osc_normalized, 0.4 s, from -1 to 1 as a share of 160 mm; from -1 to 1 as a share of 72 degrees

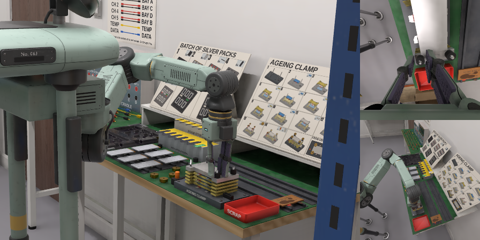R 568 -144 898, 0 0 -100, 98 -22 0, 24. Base. Camera -547 -1298 1424, 63 74 -23, 77 -64 4

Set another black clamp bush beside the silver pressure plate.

[0.088, 0.203, 0.322, 0.020, -0.047, -0.107, -0.07, 0.000, 0.000, 0.000]
